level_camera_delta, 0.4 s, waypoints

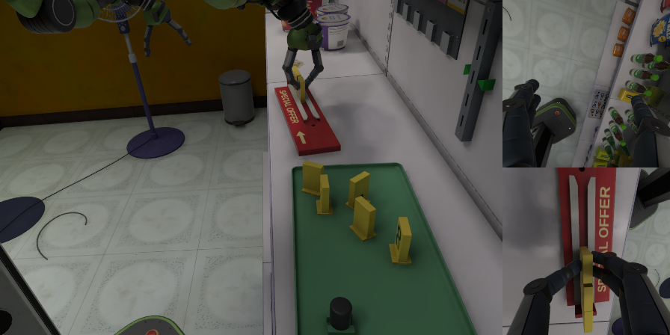R 94 404 955, -12 98 -18, -97 -15 -18, 7, tips 0 -13 144, 12 12 146, -12 10 146. L -331 385 1335, 9 99 12, 99 -10 12, 126, tips 0 75 145, 12 -74 147, -12 -74 147. Base. Camera 1438, -6 57 82, 100 10 0

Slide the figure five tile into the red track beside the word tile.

R500501502500500500510t500495500i500506500m500506500 L500500500 B500500500
